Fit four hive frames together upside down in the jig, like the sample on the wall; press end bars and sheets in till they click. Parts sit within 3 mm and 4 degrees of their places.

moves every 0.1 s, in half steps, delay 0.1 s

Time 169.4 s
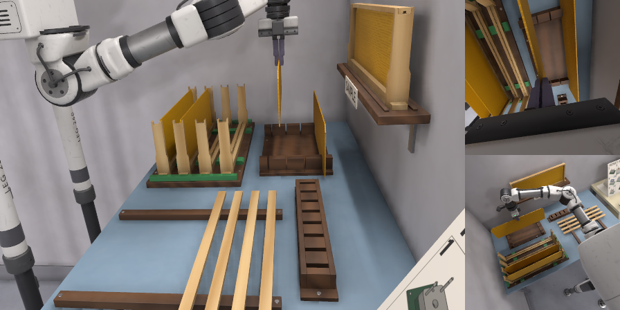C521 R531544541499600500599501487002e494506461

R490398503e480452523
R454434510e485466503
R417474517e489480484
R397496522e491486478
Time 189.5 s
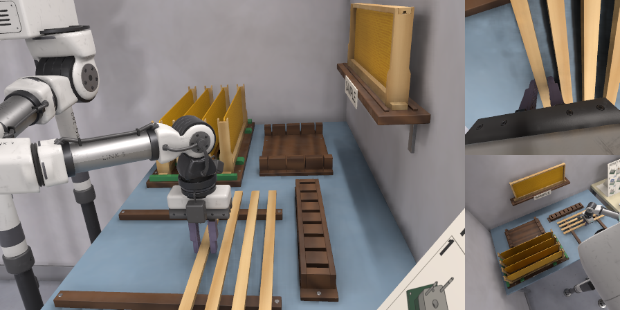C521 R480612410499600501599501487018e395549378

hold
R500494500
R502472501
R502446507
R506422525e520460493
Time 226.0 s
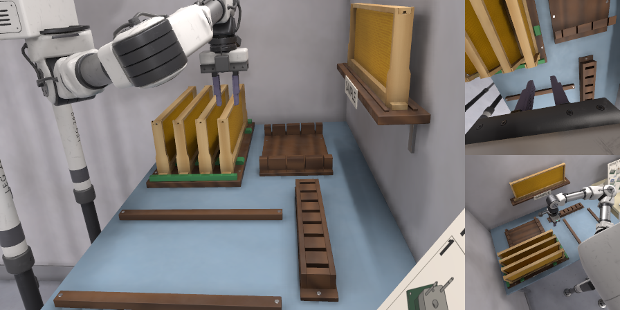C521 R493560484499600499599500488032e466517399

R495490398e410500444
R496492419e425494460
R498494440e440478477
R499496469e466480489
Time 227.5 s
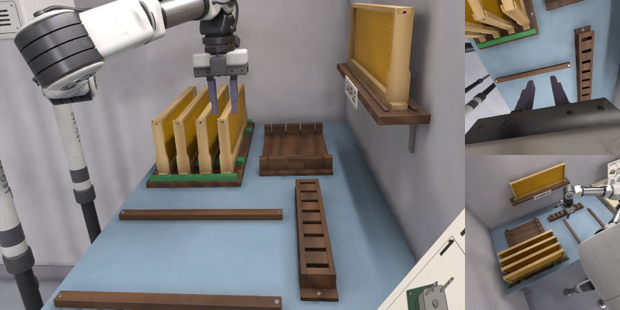C521 R492557459499600499599501488032e442512385

done
